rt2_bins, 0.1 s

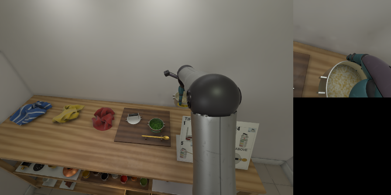R 653 29 326, -15 7 -99, 90 -41 -16, 96, tips 0 -6 122, 22 126 114, 4 117 124, -13 116 119, -29 117 92. Base. Camera 27 164 876, 74 9 -67, 12 -99 0

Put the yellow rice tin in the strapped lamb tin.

0 132 110 128 128 128 128 0 128 128 128 128 128 128 128 128 128 128 128 128 128 128 128 128 128 128
